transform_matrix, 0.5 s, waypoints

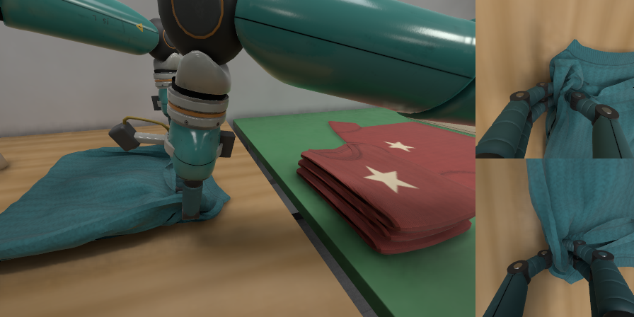R 385 77 27, 6 22 -97, 96 25 12, 0, tips 0 -1 143, 12 17 146, -12 17 146. L 585 146 25, -10 -3 -99, -96 -26 11, 3, tips 0 21 145, 12 1 144, -12 1 146. Base. Head 0 30. Camera 196 0 222, 87 0 -50, 0 -100 0
right matrix: -0.265 0.962 0.063 0.385 0.943 0.245 0.224 0.077 0.200 0.119 -0.973 0.027; gripper: 0.000; thumb: 0.000 -0.001 0.143; index: 0.012 0.017 0.146; middle: -0.012 0.017 0.146
left matrix: 0.260 -0.960 -0.105 0.585 -0.966 -0.258 -0.029 0.146 0.001 0.109 -0.994 0.025; gripper: 0.003; thumb: 0.000 0.021 0.145; index: 0.012 0.001 0.144; middle: -0.012 0.001 0.146
base: 0.000 0.000 0.000
head: 0.000 0.523

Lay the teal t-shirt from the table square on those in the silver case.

right matrix: -0.265 0.963 0.057 0.384 0.943 0.247 0.222 0.077 0.199 0.113 -0.973 0.036; thumb: 0.000 0.024 0.126; index: 0.012 -0.006 0.136; middle: -0.012 -0.007 0.135
left matrix: 0.260 -0.960 -0.103 0.586 -0.966 -0.259 -0.027 0.148 0.000 0.107 -0.994 0.033; gripper: 0.001; thumb: 0.000 -0.008 0.130; index: 0.012 0.019 0.133; middle: -0.012 0.022 0.132
